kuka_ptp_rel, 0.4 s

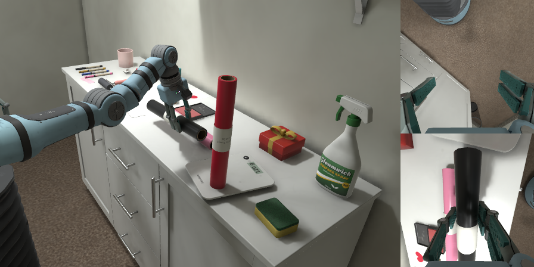R joints 79 29 36 -2 -103 -75, 534 -504 82, 14 -22 -96, -71 66 -26, 41. L joints 69 0 46 0 -115 0, 552 212 7, 0 0 -100, 0 100 0, 120. Torso joints 195. Camera -388 -675 570, 86 10 -49, 15 -99 5

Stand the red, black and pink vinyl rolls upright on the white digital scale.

R: PTP_REL {A1 7.73, A2 -2.23, A3 -1.29, A4 -20.67, A5 -5.58, A6 -11.44}
R: GRIP(31.9)
